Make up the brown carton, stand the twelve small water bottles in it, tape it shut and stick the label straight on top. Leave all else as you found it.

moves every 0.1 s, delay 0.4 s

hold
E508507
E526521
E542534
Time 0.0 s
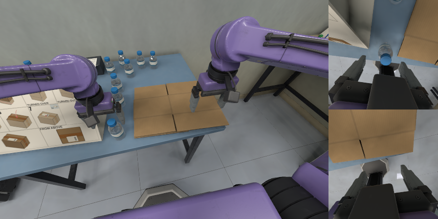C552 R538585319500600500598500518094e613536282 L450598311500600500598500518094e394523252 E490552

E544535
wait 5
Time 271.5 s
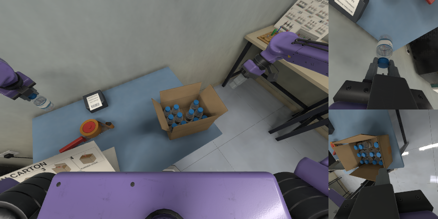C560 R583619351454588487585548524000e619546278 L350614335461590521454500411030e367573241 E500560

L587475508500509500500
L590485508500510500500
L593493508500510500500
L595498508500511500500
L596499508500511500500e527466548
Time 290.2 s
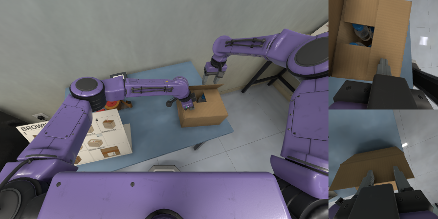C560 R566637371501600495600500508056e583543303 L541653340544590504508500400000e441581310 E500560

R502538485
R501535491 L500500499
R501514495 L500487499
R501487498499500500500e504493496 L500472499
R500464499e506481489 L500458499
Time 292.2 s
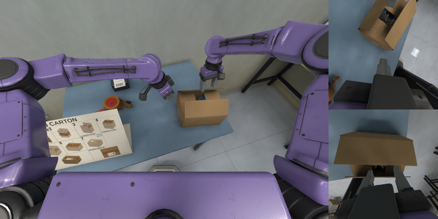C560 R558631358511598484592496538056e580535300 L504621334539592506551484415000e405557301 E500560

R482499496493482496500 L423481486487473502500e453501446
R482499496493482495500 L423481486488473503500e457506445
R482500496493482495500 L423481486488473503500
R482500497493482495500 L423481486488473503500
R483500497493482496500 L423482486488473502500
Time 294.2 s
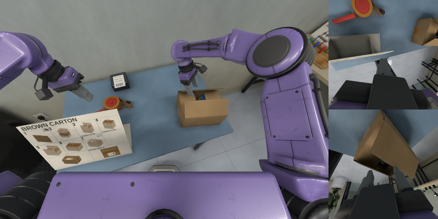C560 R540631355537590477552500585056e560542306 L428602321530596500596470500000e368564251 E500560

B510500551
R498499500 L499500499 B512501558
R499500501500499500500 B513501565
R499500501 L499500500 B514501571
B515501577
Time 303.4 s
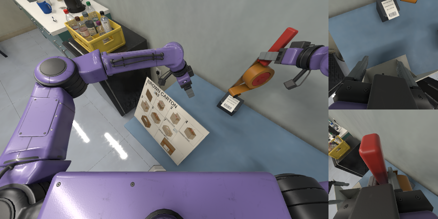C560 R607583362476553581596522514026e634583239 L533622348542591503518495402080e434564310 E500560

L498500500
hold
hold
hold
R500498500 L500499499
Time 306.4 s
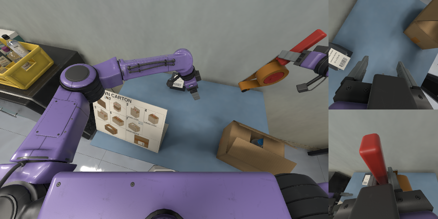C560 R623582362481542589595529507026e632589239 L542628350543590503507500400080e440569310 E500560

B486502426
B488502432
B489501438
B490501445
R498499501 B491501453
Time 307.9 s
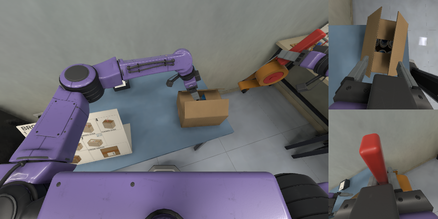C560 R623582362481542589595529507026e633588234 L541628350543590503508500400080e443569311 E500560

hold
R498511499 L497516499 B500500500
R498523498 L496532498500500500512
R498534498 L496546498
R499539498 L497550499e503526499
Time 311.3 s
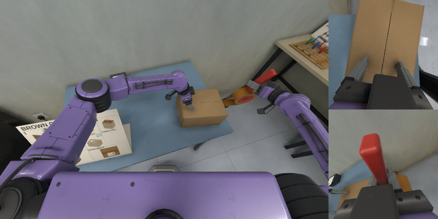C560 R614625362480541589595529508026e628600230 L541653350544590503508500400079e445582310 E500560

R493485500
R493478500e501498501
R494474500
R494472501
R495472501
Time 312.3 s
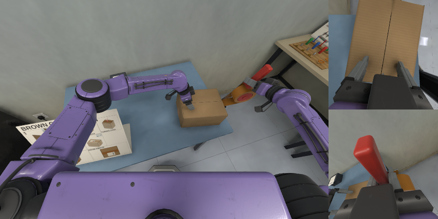C560 R608617361481542589596527508028e629599230 L540653350544590503508500400079e444582310 E500560

R478486499501500488500
R473494499501500487500
R470500498502500486500
R469502498502500486500
R467503498501500486500e506483514
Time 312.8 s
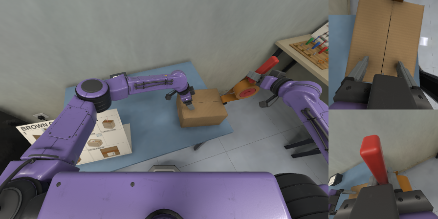C560 R605606361484543589598520508026e630596231 L541653350544590503508500400079e445582310 E500560

R464505498501500486500e509472518
R460506498500500485500e512454526
R458507498500500485500e512436534
R456508498500499485500e507421543
R456509498500499486500e498410552
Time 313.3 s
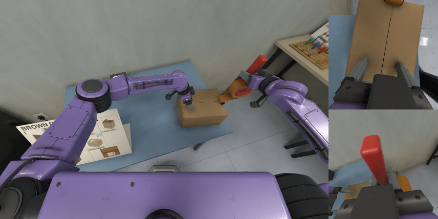C560 R595605361492543590600503508026e631594235 L541653351544590504508500400079e445582311 E500560

R455510497499499487500e487412558 L497503500
R454510497499500488500e478422561 L486488499
R453510497499500488500 L471473498501500501460
R449511497499500489500 L452466498504500501460e444473501
R446513496500499489500 L438466498506500500460e433472497
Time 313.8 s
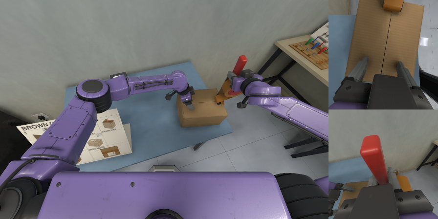C560 R580604360500541591598483507027e635572247 L541654351544590504508500400079e445582311 E500560

R444514496500499489500 L428474496507500500482e426476490
R446514496500499489500 L427480496507499500500e427480485
R459512497 L444487497506500500500e445486486
R475509498499500497500 Le467493489
hold
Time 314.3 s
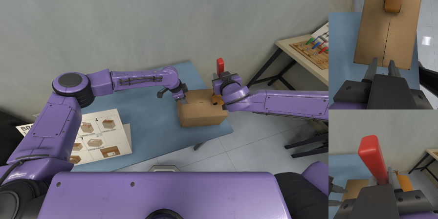C560 R563605358508540591593464507027e625546269 L527645349544590507508504400024e433576311 E500560

R498506499 L497498499500500501500
R501506500
hold
hold
hold
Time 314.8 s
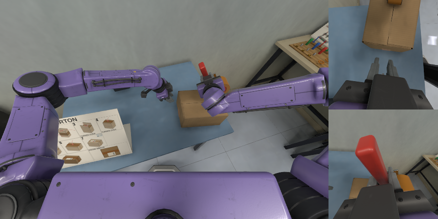C560 R551607357512538592589454507028e611540284 L511641348544589513509510401024e414571307 E500560

hold
hold
hold
hold
L500501502
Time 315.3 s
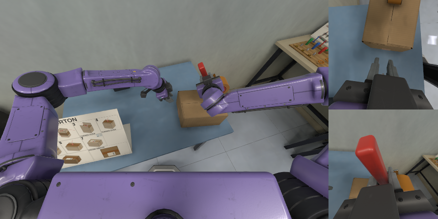C560 R550607357512538592589454507028e610540285 L511641348543589513509510401024e413571307 E500560

hold
L500502502
hold
hold
hold
L500500501
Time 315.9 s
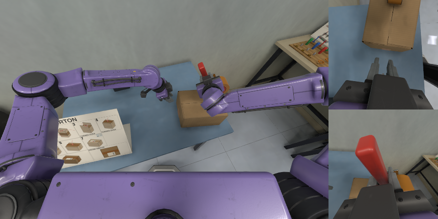C560 R550607357512538592589454507028e610540285 L511641348543589513509510401024e413571307 E500560

hold
R493507500499501500500 L488498500502500500500
R479509499499501496500 L466494499504500500500e467496485
R464511497499501492500 L444490498506499500500e449495474
R452512496499500490500 L428487497508499500500e437495463
R445512495500500489500 L421485496508499500500e436496456
R444511495500500489500 L419485495509500500500
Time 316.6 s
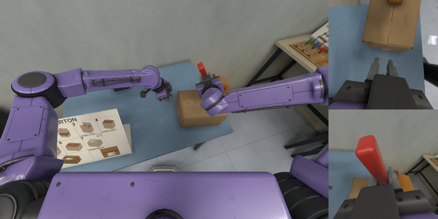C560 R549607357512537592588453507028e609540285 L509641348543589514509511401024e413571306 E500560

R445511495500500488500 L420484495509500501500
R445511494500500489500e435511525 L421484494509500501500
R445510494500499489500e436513519 L421485494509499501500
R444510494500499491500e440517515 L419485494508499500500
R444509495500499492500e441515510 L419485495508499500500
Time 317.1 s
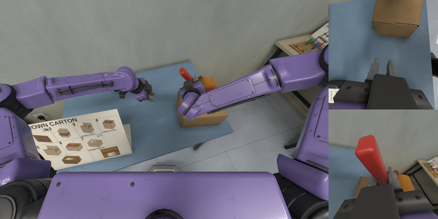C560 R533611355519534592580440506028e591539298 L484636347543587523510521403024e393569294 E500560

R444510495500500492500e442517507 L419485495508499500500
R445509495501500493500e443518504 L420485495509499501500
R445509494501499493500e445520501 L420484495509499501500
R447510495501499493500e448521498 L419484495509500501500
R451511495500499494500e453522496 L419484495509500500500
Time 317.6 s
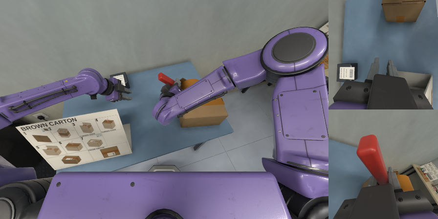C560 R513614354524531592570429506027e567543306 L454630345543584533511532406024e374569270 E500560

R463514496500499495500e463520496 L419484494509500500500
R481517498e478516498 L419484494509499500500
R498521499e492514501 L432486495508499500500
R510524501e501512503 L455491497
R514522502e501512503
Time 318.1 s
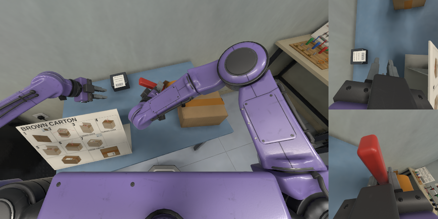C560 R493618352527527592561421505027e546550306 L425624344542580543511542410024e367571246 E500560

R513524501e497513502
R512526500e498518503
R510527500e500523504
R509523500
R508515501
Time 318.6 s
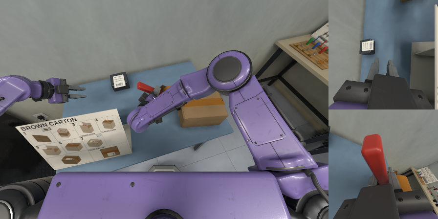C560 R492625352526528593563422506027e541555306 L404620342542576549512549414024e367573232 E500560

R508503501501500499500
R510491501500501504500
R515481501500501510500
R522474502499501516500e537476504
R522472502499500519500
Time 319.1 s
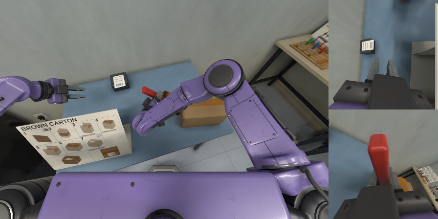C560 R494634352526528593563423506029e542562307 L404620342542576550512549414024e367573232 E500560

R516471502498500519500
R506468501499501515500
R494463502499501512500
R491454503500500510500e518478495
R495442505500500510500e527474493
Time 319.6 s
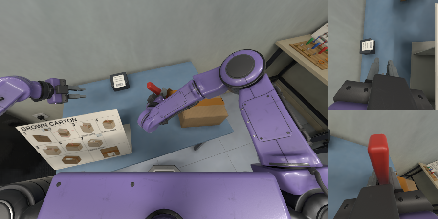C560 R499628352520533592576435507029e550557309 L404620342542576549512549414024e367573232 E500560

R502444506500500509500
R505459504
R505477502
hold
hold
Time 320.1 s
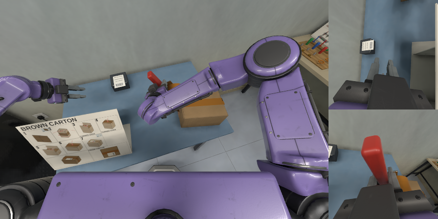C560 R499613353515538591585448507026e560548308 L404620342542576549512549414024e368573232 E500560

hold
hold
hold
hold
R501499499 L500498498
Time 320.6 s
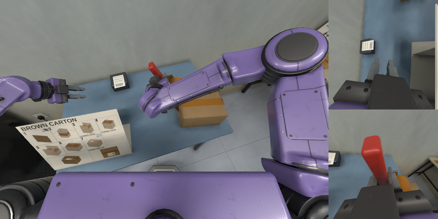C560 R499605354513538591588452507026e566544306 L404621342542576549512549414024e367573232 E500560

R501499498
hold
hold
L501499499
R501499500500500499500
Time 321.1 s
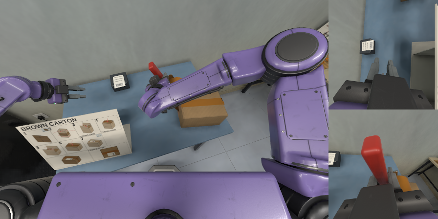C560 R499605354513538591588452507026e566544306 L404620342542576549512549414024e367573232 E500560

hold
R499500499500500498500
R493509497501500492500
R485521494501500485500
R478531492502500479500e450519504
R475536491502500476500
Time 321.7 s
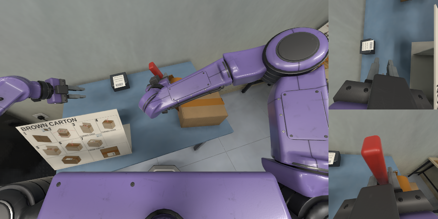C560 R500605354513538591588452507026e566543306 L404620342542576550512549414024e367573231 E500560

R480536492502499477500
R488533493502499479500
R500527495501499485500
R509521497
R513519499
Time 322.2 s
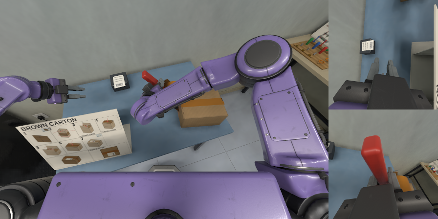C560 R493615352522532592574433506026e550549307 L404620342542576549512549414024e367573231 E500560

R514520500e502511503
R516515501500500501500
R518506502500500505500
R521495502499501509500
R525487502499501512500
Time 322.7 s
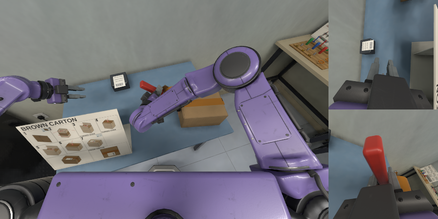C560 R494624351524529593567426506027e545554307 L404620342542576550512549414024e368573232 E500560

R534482503498501518500e551480501
R542479503498501523500e566479498
R538482503498501520500e559483496
hold
hold
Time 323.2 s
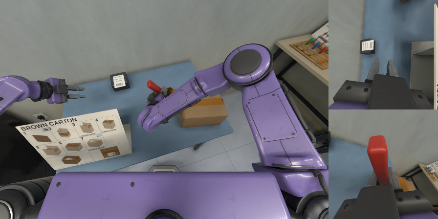C560 R500625352520533592575434507028e551553308 L404620342542576550512549414024e368573232 E500560

hold
hold
hold
R493498499
R482494499
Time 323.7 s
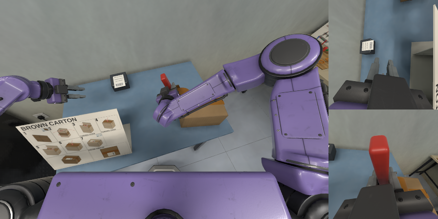C560 R509619352512538592588453508029e569547307 L404620342542576550512550414024e367573232 E500560

R473486499500501496500
R469476500
R473461502500500499500e491486495
R481452503e502481493
R490458503500499501500
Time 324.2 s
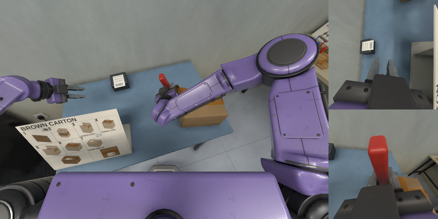C560 R506619352513538591587452507028e566547307 L404620342542576550512549414024e367573231 E500560

hold
R499487501
hold
hold
hold
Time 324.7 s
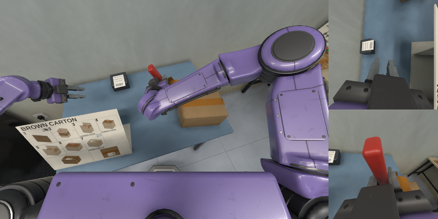C560 R499606353514539591587451507026e563543306 L404620342542576550512549414024e367573232 E500560

hold
hold
R515502501490498496500 L501497500
R529504501481495494500 L500494500
R542505502472493491500e564501491 L500492500
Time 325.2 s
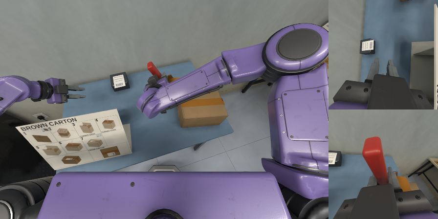C560 R498604353513538591587452508026e564541305 L404620342542576549512549414024e367573231 E500560

R548505500468491491500e569504487 L501490499
R550506500467490491500 L502490499
R548507499466490491500 L501490499
R545509498466489491500 L499490500
R543511498465490491500 L499490500
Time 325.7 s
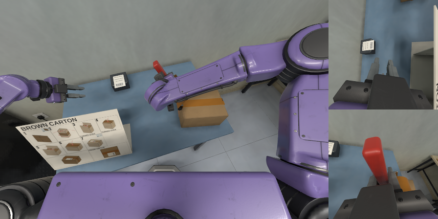C560 R508606354512557581583450523026e578541303 L404618342542576549512549414024e367573231 E500560

R542515497465490491500e527514492 L499490500
R541520497465490491500 L500490500
R539526496465490491500 L501490500
R536531495465490490500 L500490500
R533536495465490490500 L500491499
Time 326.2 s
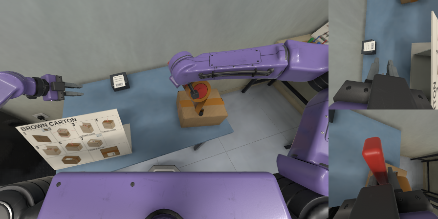C560 R525609354511585551573458554027e596544298 L404614342542576550512549414024e367573231 E500560

R530539494465490490500e487522514 L499491499
R529540494465490490500 L499491499
R527539494467491491500 L500491500
R520528496475493493500 L500493500
R512516497
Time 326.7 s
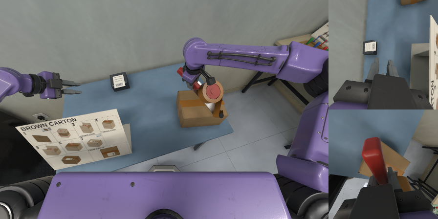C560 R537619353517597516562477575027e597549299 L404611342542576550512549414024e367573232 E500560

hold
hold
hold
hold
hold
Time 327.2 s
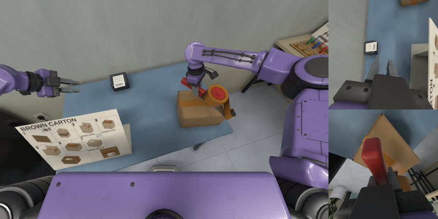C560 R545631351525596485553500585027e591557304 L404609342542576549512549414024e367573231 E500560

hold
R500499500
R499499500499500498500 L499500500
hold
hold
hold
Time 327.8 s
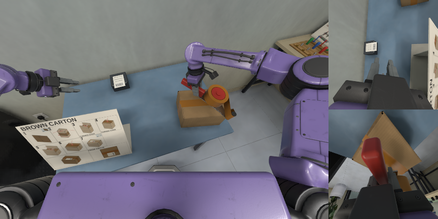C560 R545632351525595484553500585026e591557304 L404609342542576549512549414024e367573232 E500560

L500500499
hold
hold
B500500502
B502500508
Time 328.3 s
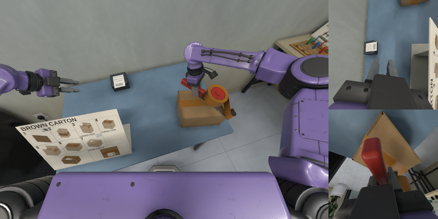C560 R545632351526595483553500585026e590557305 L404609342542576549512549414024e367573232 E500560

B504500518
B506500530
L498500500 B507500540
R498498500 B509500549
B511501557
B513501564
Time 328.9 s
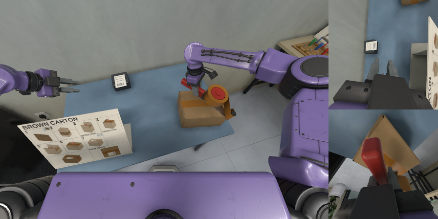C560 R545632351526595484553500585026e589557305 L404609342542576550512550414024e367573232 E500560

L499500499 B515501571
R499499500 B516501576
B516501582
B517501586
R499498499 L498500498 B518501588
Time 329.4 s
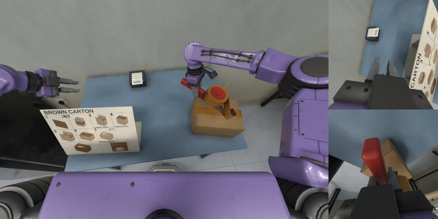C560 R545632351526595484553500585026e589557305 L403609342542576550512549414024e367573232 E500560

B518502589
L499500499 B517502589
B517502588
B517502585
B517501581
